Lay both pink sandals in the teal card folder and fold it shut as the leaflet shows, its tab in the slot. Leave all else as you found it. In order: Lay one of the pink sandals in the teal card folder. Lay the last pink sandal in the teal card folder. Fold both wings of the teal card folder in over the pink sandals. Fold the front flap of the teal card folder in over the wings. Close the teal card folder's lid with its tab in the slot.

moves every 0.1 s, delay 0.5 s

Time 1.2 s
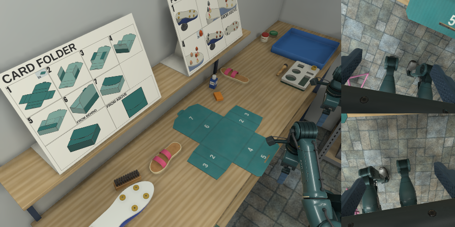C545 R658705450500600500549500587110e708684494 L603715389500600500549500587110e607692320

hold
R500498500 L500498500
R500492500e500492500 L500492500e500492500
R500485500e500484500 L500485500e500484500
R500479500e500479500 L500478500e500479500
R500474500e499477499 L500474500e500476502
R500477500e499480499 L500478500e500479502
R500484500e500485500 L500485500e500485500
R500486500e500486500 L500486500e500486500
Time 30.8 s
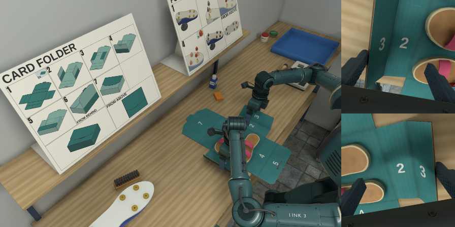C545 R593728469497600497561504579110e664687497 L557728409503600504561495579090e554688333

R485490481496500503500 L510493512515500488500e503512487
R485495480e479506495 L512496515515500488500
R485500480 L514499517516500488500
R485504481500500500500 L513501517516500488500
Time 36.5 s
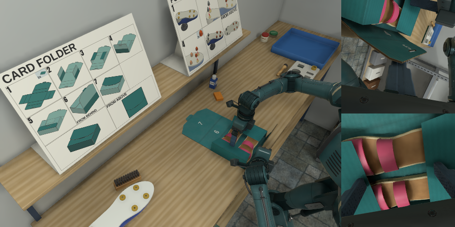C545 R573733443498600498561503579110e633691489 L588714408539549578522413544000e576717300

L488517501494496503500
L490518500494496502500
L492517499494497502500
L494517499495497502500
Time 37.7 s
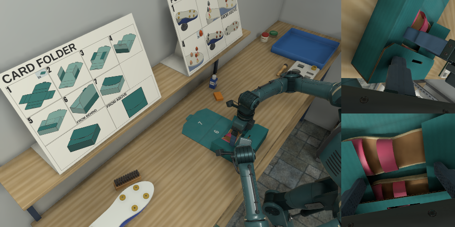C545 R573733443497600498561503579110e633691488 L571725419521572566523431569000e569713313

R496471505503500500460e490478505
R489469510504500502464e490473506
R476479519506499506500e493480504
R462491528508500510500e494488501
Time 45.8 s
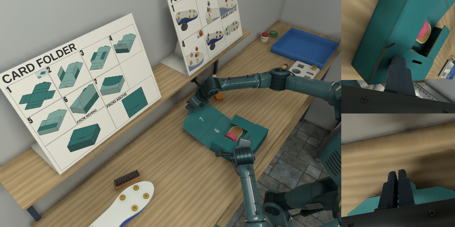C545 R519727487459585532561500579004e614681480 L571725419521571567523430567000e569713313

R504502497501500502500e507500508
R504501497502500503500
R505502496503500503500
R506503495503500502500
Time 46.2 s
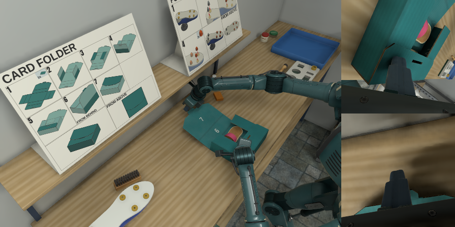C545 R517734489467591525561500579000e609682475 L571725419521571567523430567000e569713313

R507503493501500502500 L499515498
R507504491500500501500
R507504490
R507505490499499498500
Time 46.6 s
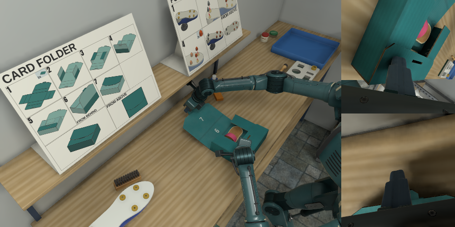C545 R518734488465590526561501579000e612682477 L571725419521571567523430567000e569713313

hold
hold
hold
R504500499499501499500
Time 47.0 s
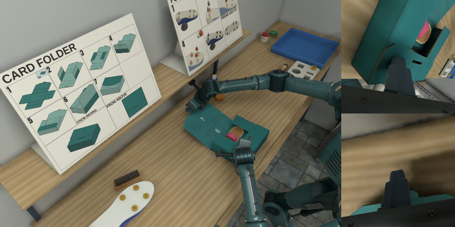C545 R519733489460586531562501578000e615683480 L571725419522572566523430568000e569713313

R508498500499503498500
R508498501
R505499500
R503501499
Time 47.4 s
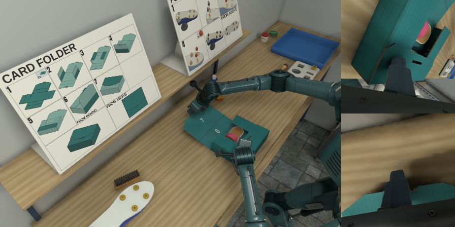C545 R521734486461587530561500579000e616683481 L571725419522572566523430568000e569713313

R502503499499500499500
R502503499
R503502499498500498500
R503498498498500497500
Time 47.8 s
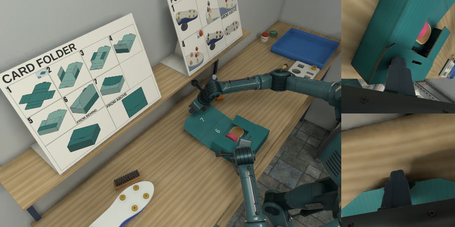C545 R523733486463588530563500577000e617683482 L571725419522571567523430568000e569713313

R504494497498500497500
R505489496 L498512499
R506486495499500498500 L498510499
R508483494
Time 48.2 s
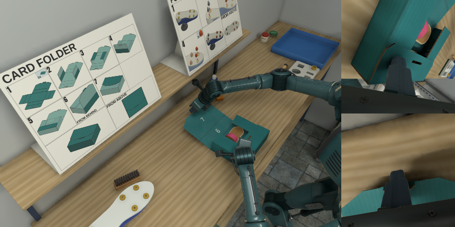C545 R524732486462588530563501577000e618683482 L571725419522572566523430568000e569713313

R509481492500500500500 L498510499
R511480491501500501500
R513479490501500501500
R516478488501500501500e509490509
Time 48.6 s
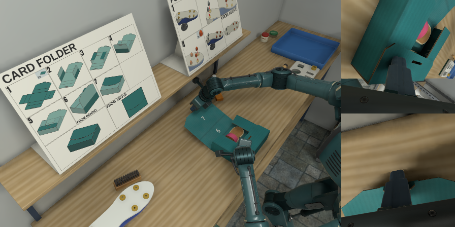C545 R525728485464589528563501577000e618681483 L571725419522572566523430568000e569713313

R519478485502500501500
R524478481502500501500
R528478478502500501500
R532482475502500502500
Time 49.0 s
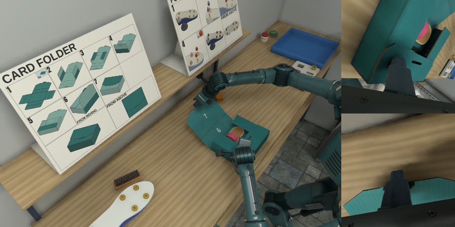C545 R527720483464589529564501577000e620679485 L571725419522572566523431568000e569713313

R535487473502500502500
R537494472502500501500
R539500471502500501500e508500504
R539505471
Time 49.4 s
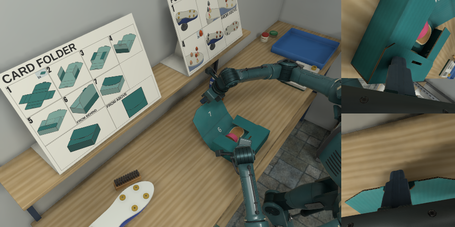C545 R535707476460586532564501577000e624675489 L571725419522572566523431568000e569713313

R537509471
R532515475e501500501
R526520480e501499501
R514526489e502507499
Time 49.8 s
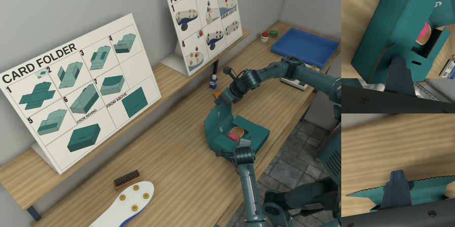C545 R549699464455582536563501577000e628674492 L571725419522572566523431568000e569713313

R503531497e505511500
R496533503
R492529506
R492525506
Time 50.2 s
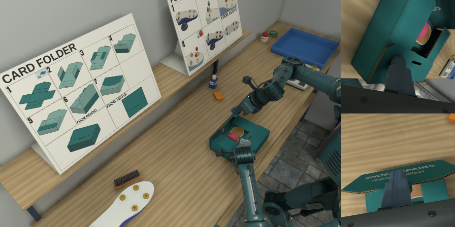C545 R565702452455581536563501577000e630674493 L571725419522572566523431568000e569713313

R493521505499500498500
R496516502495500494500
R499512500491499490500
R500510500490499488500
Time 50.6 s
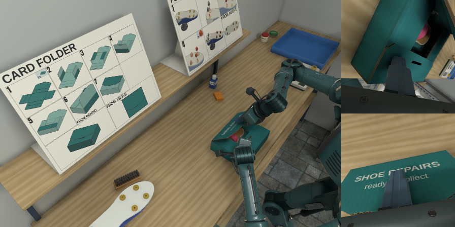C545 R568713450455581537564500577000e632678493 L571725419522572566523431568000e569713313

R498509501491500488500
R495508504494500493500
R491506507
R490506508500500499500
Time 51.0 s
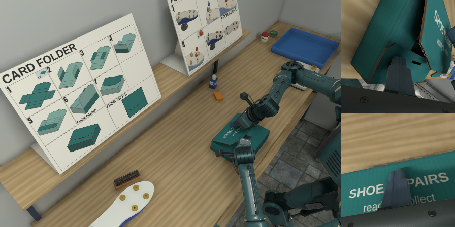C545 R565721452458584535564500577000e633681493 L571725419521572566523431568000e569713313

R490506507
R493505505
hold
hold
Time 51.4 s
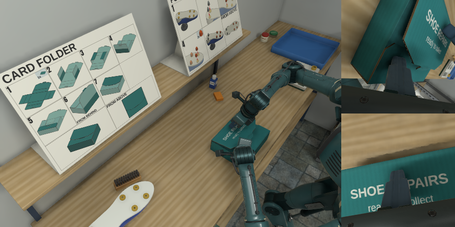C545 R565724452470592524564501577000e633680493 L571725419521572566523431568000e569713313

hold
R501503498
R504503496
R505503495
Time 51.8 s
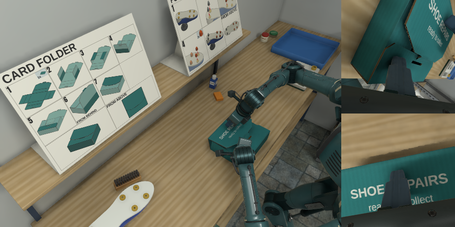C545 R562725455471593524564500577000e632680492 L571725419521572566523431568000e569713313

R505504495
R506506495
R506507494
R507508493e501500501
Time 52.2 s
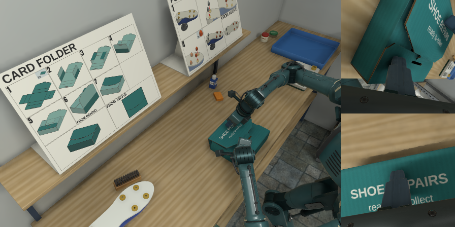C545 R562725455471592524564500577000e632680492 L571725419521572566523431568000e569713313

R506507495
hold
R504508496
hold
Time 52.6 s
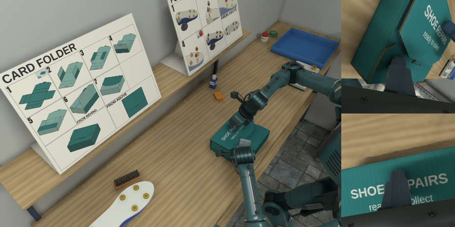C545 R564725453470592525564500577000e633681492 L571725419521572566523431568000e569713313

hold
R503495498 L498497499
R504481500498499498540 L498485497498499500540
R502467508499500500540 L496473490500500500540
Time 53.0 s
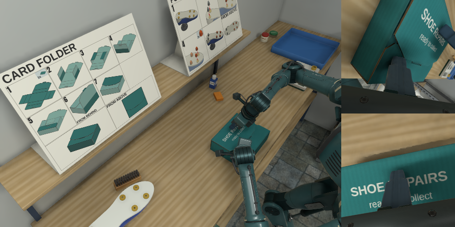C545 R566725451469592525564500577000e633680493 L571725419521572566523431568000e569713313

R506464515500500500540 L491470481500500500540
R507466520500500500540 L486471473500500500540
R507469521500500499540 L485473470500500500540
R506476517500500499540 L486476470500501500540
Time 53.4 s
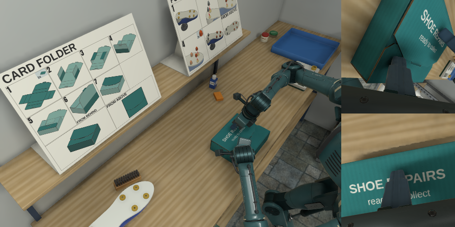C545 R567725451471592524564500577000e633680493 L571725419521573565523432569000e568713313

R504484511500500500540 L487478473500501500540
R502492506501500500533 L490484480500500500535
L493490488
L496495494
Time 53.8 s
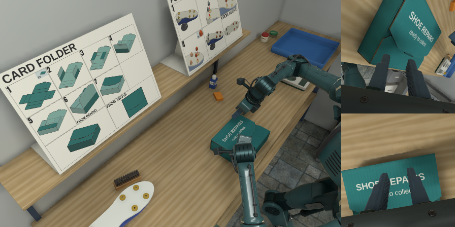C545 R569708458470593523563501577034e637674496 L566710410521573565522432569032e564707309

hold
hold
hold
hold
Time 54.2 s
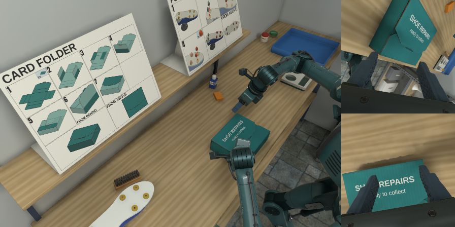C545 R571702462471593523563500577065e640670498 L562702400521573565523431569064e562703301

hold
hold
hold
hold
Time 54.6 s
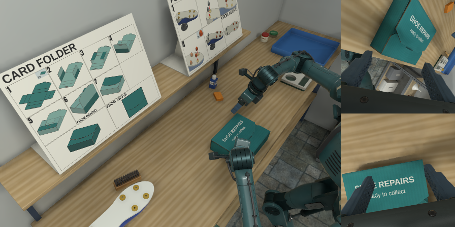C545 R571702462471593524563500577080e640670498 L561701398521573565523432569081e562702300

hold
hold
hold
hold
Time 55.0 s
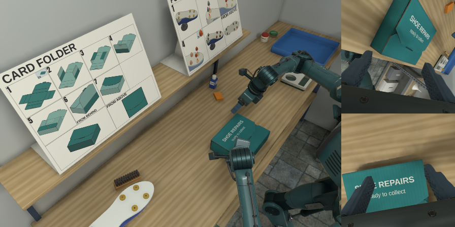C545 R571702462471593524563500577080e640670498 L560701398521573565523432569081e562702300

hold
hold
hold
hold
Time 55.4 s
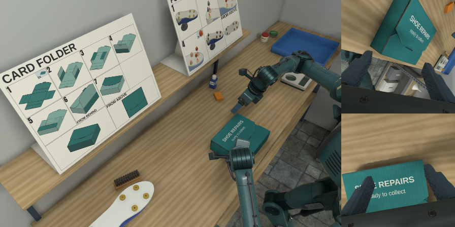C545 R571702462471593524563500577080e640670498 L560701398521573565523432569081e562702300

done
